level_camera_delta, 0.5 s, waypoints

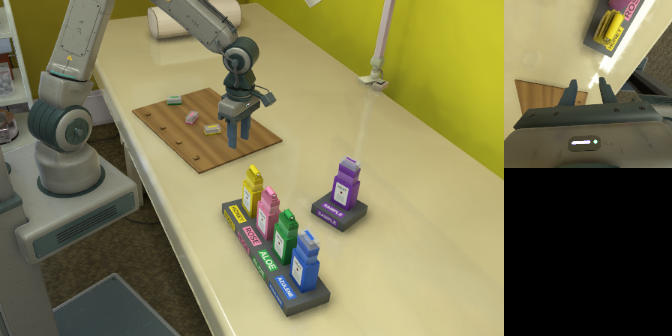R -3 698 1080, 0 100 0, -58 0 -82, 41. Base. Camera 886, 3 59 81, 100 -4 0

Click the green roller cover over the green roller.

R416531680500465500500 B500500500
